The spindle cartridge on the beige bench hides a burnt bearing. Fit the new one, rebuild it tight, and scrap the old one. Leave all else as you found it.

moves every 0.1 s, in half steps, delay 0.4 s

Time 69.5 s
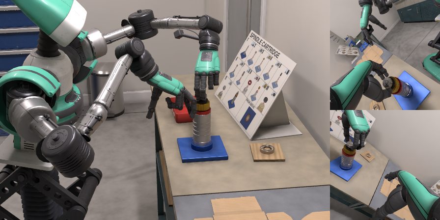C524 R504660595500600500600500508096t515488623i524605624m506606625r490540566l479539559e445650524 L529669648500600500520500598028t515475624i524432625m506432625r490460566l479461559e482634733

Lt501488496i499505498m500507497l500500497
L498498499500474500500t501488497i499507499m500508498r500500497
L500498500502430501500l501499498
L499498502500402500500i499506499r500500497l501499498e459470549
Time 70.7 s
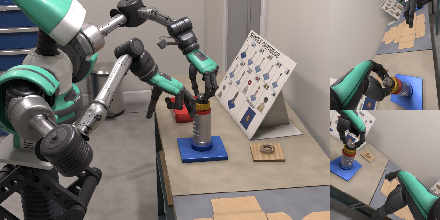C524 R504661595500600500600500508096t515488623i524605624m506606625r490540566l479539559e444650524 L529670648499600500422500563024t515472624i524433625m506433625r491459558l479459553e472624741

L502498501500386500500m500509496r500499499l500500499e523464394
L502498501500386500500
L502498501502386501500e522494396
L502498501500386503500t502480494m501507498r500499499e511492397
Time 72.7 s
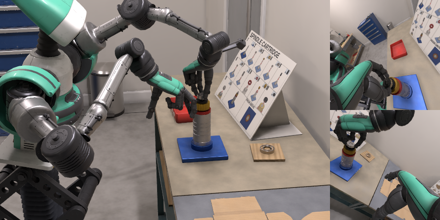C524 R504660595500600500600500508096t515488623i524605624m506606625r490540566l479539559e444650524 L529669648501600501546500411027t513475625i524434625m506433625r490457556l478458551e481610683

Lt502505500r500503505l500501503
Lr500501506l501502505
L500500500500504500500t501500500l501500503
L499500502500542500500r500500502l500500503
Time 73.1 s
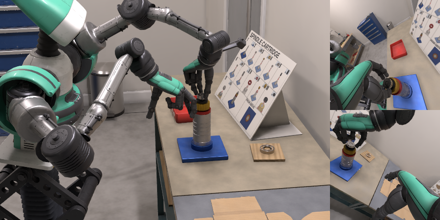C524 R504661595500600500600500508096t515488623i524605624m506606625r490540566l479539559e444650524 L529669648501600500546500411032t513477624i524431625m506430625r490457556l478458551e481610683

L499500502500586500500r500500502l500500502
L499498502502608501500r500500502e473452545
L499498502503612500500r500500502l500500502
L499498502501612498500r500500502e486478585
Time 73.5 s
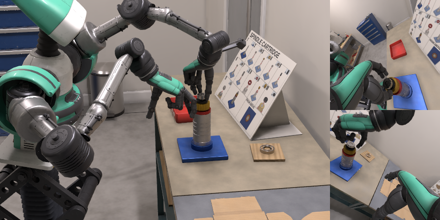C524 R504661595500600500600500508096t515488623i524605624m506606625r490540566l479539559e444650524 L529669648500600500542500409042t515482624i524425625m506425625r490459563l479460556e481610683

L500500500500612500500l501500501
L502500501500610500500l501501501
L499500502500610500500e481506604
L497500500500612500500
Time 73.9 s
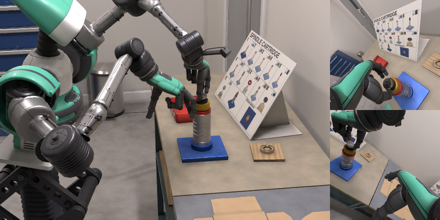C524 R504660595500600500600500508096t515488623i524605624m506606625r490540566l479539559e444650524 L529669648500600500463500407042t515482624i524425625m506425625r490460565l478460559e476601693

L499500502500612500500e481536607
L500502503500610500500
L502500501497606500500
L502500501497602500500e496560564
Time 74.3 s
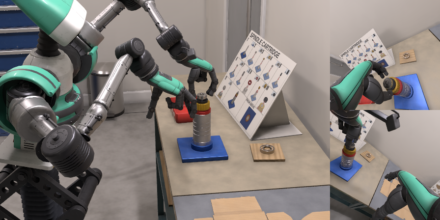C524 R504660595500600500600500508096t515488623i524605624m506606625r490540566l479539559e444650524 L529669648499600501406500466042t515482624i524425625m506425625r490460566l479461560e473601714

L502502501499596502500
L503500500499594502500e521574525
L503502500499598502500e536594509
L503504503500602503500e544586487
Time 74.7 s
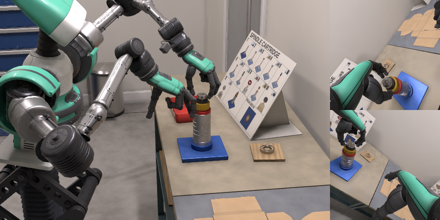C524 R504660595500600500600500508096t515488623i524605624m506606625r490540566l479539559e444650524 L529669648500600501411499546042t515482624i524425625m506425625r490460566l479461560e470611735

L502502504500606503500
L500502500499598504500
L500498497497556503500
L498500499497518503500
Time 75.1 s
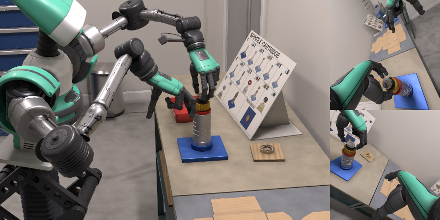C524 R504660595500600500600500508096t515488623i524605624m506606625r490540566l479539559e444650524 L529669648501600501465499594042t515482624i524425625m506425625r490460566l479461560e474626741

L496500502500502503500
hold
hold
Lt500497501i499503501m500504500
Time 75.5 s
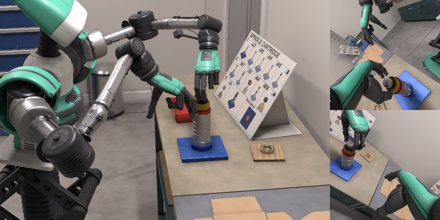C524 R504661595500600500600500508096t515488623i524605624m506606625r490540566l479539559e445650524 L529669648501600500519500598042t515482624i524425625m506425625r490460566l479461560e482635733

Lt500491501i499509501m500510500
Lt500488500i500512500m500512500
Lt500488500m500511500
Lt500497499i500502499m500502499l500500499
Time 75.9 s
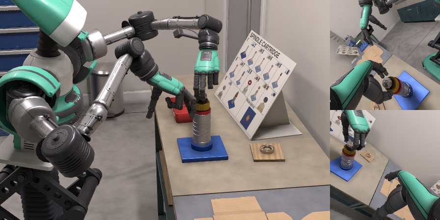C524 R504660595500600500600500508096t515488623i524605624m506606625r490540566l479539559e445650524 L529669648500600500519500598042t515482624i524425625m506425625r490460566l479461560e482635733

Lt501490496i499504498m500504496r500500498l500500498
Lt502482493i498507497m499508495r500500497l501500497
Lt502482494i498508497
L500498500500486500500t502482495i498510498m499511497r500500497l501499497e491490511
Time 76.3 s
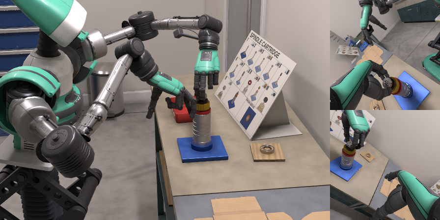C524 R504660595500600500600500508096t515488623i524605624m506606625r490540566l479539559e445650524 L529669648500600500519500598026t515474625i524434626m507433627r490460566l479461560e482635733

L500498500500444500500t501483495r500500497
L502498501501408498500l500500498
L500498503498398499500t501482495i499510497r500500497l500500498e458464544
L502498501498400499500
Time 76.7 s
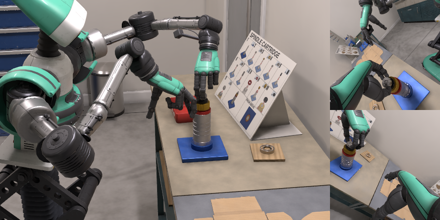C524 R504660595500600500600500508096t515488623i524605624m506606625r490540566l479539559e445650524 L529669648500600500518500598024t515472624i524433625m506432625r490460563l479461557e482635733

L502500501500400500500r500499497l500499498
L502498501500400500500
L500498503500398500500
L500498503500392500500t501482495r499499498l500499498e512448448
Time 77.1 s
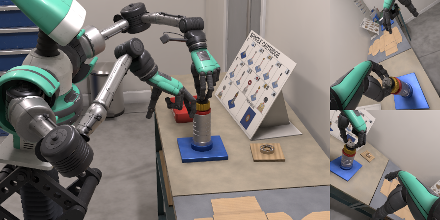C524 R504660595500600500600500508096t515488623i524605624m506606625r490540566l479539559e444650524 L529669648500600500455500589024t515472624i524434625m505433625r491460560l479460554e475630741

L502498501500388500500
L502498501501386498500e524450408
L500498503500386500500m501508496r500498499
L500496503500386500500e523476397
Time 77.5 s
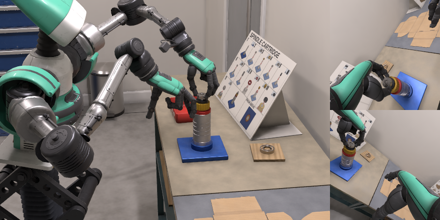C524 R504660595500600500600500508096t515488623i524605624m506606625r490540566l479539559e444650524 L529669648499600500406499534024t516472624i525434625m505434625r491459558l479459552e473621738

L500498503500388500500e517482395
L500498503500388500500e502472392
L500496503500388500500e496480398
L500496503500386500500
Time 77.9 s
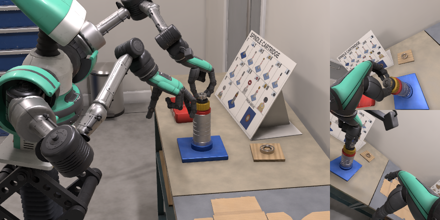C524 R504660594500600500600500508096t515488623i524605624m506606625r490540566l479539559e444650524 L529669648500600499413499451024t515473624i524434625m506434625r490457556l478459551e478611720

L500496503499386502500e512526429
L499496504499388502500e498510428
L499494502500418500500e488498443
L499494502498464499500t504480494i498507498m499507498
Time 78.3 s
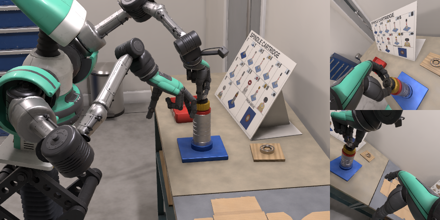C524 R504661594500600500600500508096t515488623i524605624m506606625r490540566l479539559e444650524 L529669648501600500479500402024t514474624i524435625m507434625r490457556l478459551e480607698

L499494502497492500500
hold
Lt505481494
Lt502491498i499504499m500504499
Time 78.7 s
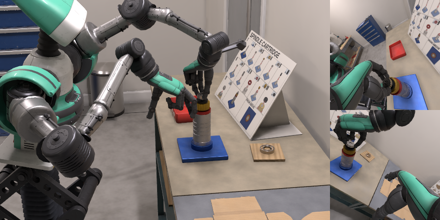C524 R504661595500600500600500508096t515488623i524605624m506606625r490540566l479539559e444650524 L529669648500600501545501411024t513473624i524435625m507434625r490457556l478459551e481610683

Lt500501500i501500500m501500500
Lt499501500i500499500m500499500
Lt499501500i500498500m500498500
Lt500501500i500498500m500498500
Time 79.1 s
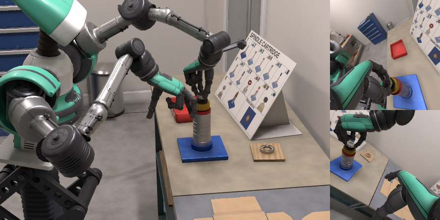C524 R504661595500600500600500508096t515488623i524605624m506606625r490540566l479539559e444650524 L529669648500600500546500411024t514473624i524435625m506434625r490457556l478459551e481610683

Lt500503500i500497500m500497500
Lt501507500i500493500m500493500r500501502l501502502
Lt501506500i500493500r500502506l500502505
Lt502503500r500502504
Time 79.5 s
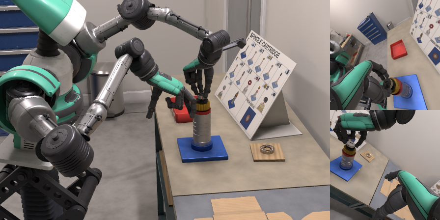C524 R504660595500600500600500508096t515488623i524605624m506606625r490540566l479539559e444650524 L529669648500600500546500411029t513476625i524433625m506432625r490457556l478459551e481610683

Lr500501507
Lr500501505l500500502
Lr500501505
L499500502500528500500r500500502l501500502
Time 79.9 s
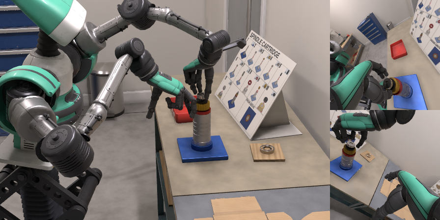C524 R504660595500600500600500508096t515488623i524605624m506606625r490540566l479539559e444650524 L529669648500600500546500411041t514482625i524426625m506425626r490458559l479461554e481610683

L499500502500574500500r500500501e481464526
L499500502501604498500l500500502
L497498500501612498500l500500502
L499498502503612500500e486476579
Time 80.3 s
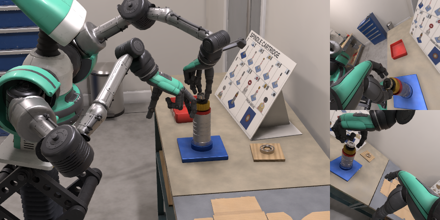C524 R504661595500600500600500508096t515488623i524605624m506606625r490540566l479539559e444650524 L529669648500600500544500410042t515482624i524425625m506425626r490460565l478461557e481610683

L500500500501612498500
L500500500500610500500
L499498502500610500500e481502604
L499500502500612500500
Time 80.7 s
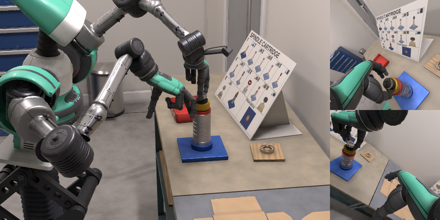C524 R504660595500600500600500508096t515488623i524605624m506606625r490540566l479539559e444650524 L529669648500600500469500405042t515482625i524425625m506425626r490460566l478461559e476602692

L500500500500612500500e481530607
L502502501500610500500
L502500501499608502500
L500500503499604502500e494560570
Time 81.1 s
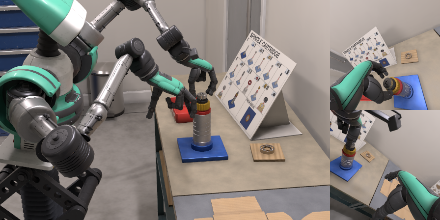C524 R504660595500600500600500508096t515488623i524605624m506606625r490540566l479539559e444650524 L529669648500600500408500460042t515482625i524425625m506425626r490460566l479461559e473600713

L503502503499596502500
L503500500497594500500e516574534
L502500501499596502500e537602515
Re500498500 L502502504500600503500e545602493
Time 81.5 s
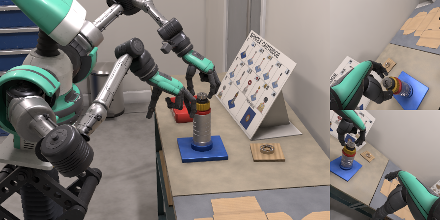C524 R504660595500600500600500508096t515488623i524605624m506606625r490540566l479539559e444650524 L529669648500600501409499541042t515482625i524425625m506425626r490460566l479461559e470610734

L503504505500606503500
L502502501500606503500
L500500497497570503500
L498502496497526503500
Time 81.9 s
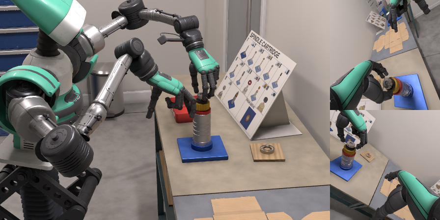C524 R504660595500600500600500508096t515488623i524605624m506606625r490540566l479539559e444650524 L529668648501600501459499591042t515482625i524425625m506425626r490460566l479461559e473626741

L497500500
hold
hold
hold
